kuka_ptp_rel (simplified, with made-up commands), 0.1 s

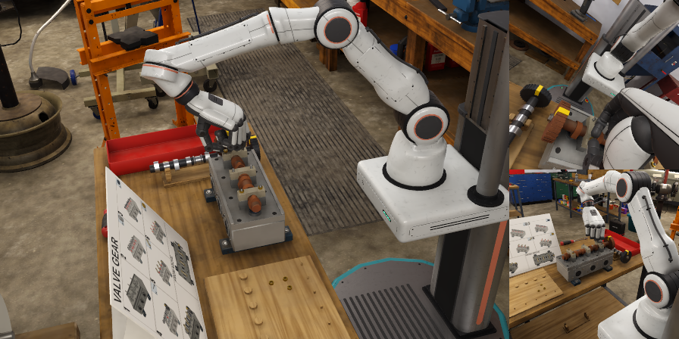R joints 9 35 71 -53 143 127, 562 -91 153, 2 1 -100, -98 22 -1, 0, tips 25 53 154, 26 78 156, 9 62 102, -14 57 90, -30 56 81. Torso joints 472. Base. Camera 758 1172 958, -17 -81 -56, -97 24 -5

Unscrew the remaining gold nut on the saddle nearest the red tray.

PTP_REL {A1 -2.22, A2 -1.69, A3 2.68, A4 -2.72, A5 -3.87, A6 -5.97}
SET_middle({middle_x 0.0, middle_y 0.0, middle_z -1.4})
